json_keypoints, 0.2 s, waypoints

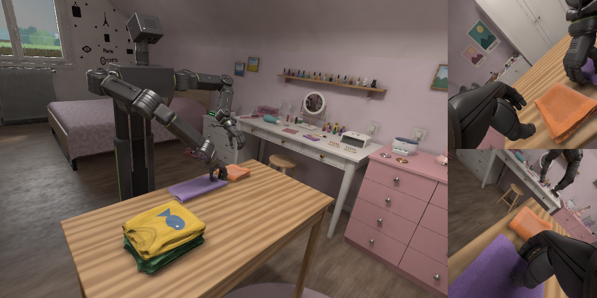R 490 154 815, 0 -5 -100, 0 100 -5, 30, tips 13 17 104, 17 60 105, 4 60 105, -11 59 102, -23 61 92. L 430 334 923, 24 0 -97, -97 0 -24, 35, tips 13 -16 104, 17 -63 105, 3 -63 105, -10 -63 102, -23 -64 91. Base. Camera 1243 -529 1387, -67 64 -37, 66 74 8
{"right": {"points": [489.4, 159.8, 934.9, 489.6, 129.1, 816.2, 489.7, 179.4, 813.9], "thumb": [13.0, 17.2, 104.2], "index": [17.5, 60.3, 104.9], "middle": [3.6, 60.2, 104.8], "ring": [-10.8, 59.0, 102.4], "little": [-23.1, 61.2, 91.7]}, "left": {"points": [400.6, 333.7, 1039.0, 403.3, 333.8, 916.0, 456.4, 333.6, 929.3], "thumb": [12.6, -15.5, 104.2], "index": [17.5, -62.8, 105.4], "middle": [3.4, -62.8, 105.4], "ring": [-10.4, -62.8, 101.9], "little": [-23.2, -64.4, 91.4]}, "base": [0.0, 0.0, 0.000]}

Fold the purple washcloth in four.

{"right": {"points": [489.2, 153.0, 933.1, 489.4, 127.1, 813.8, 489.4, 171.1, 812.4], "thumb": [12.9, 20.1, 104.3], "index": [17.5, 56.6, 104.9], "middle": [3.6, 56.2, 104.8], "ring": [-10.8, 53.0, 102.4], "little": [-23.1, 56.2, 91.7]}, "left": {"points": [400.8, 333.9, 1038.8, 403.3, 333.9, 915.7, 456.4, 333.7, 929.0], "thumb": [12.4, -15.3, 103.9], "index": [18.0, -63.0, 104.9], "middle": [3.4, -63.1, 105.1], "ring": [-10.4, -62.9, 101.8], "little": [-23.6, -65.2, 91.8]}, "base": [0.1, 0.0, 0.000]}
